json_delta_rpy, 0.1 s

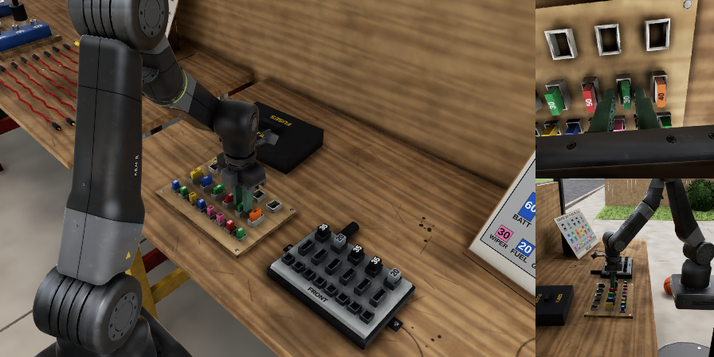R 480 114 47, 0 0 -100, -1 -100 0, 22. Base. Camera -56 -493 795, 55 54 -64, 70 -72 -1

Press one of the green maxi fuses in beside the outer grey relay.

{"arm": {"grip": 0.00}}
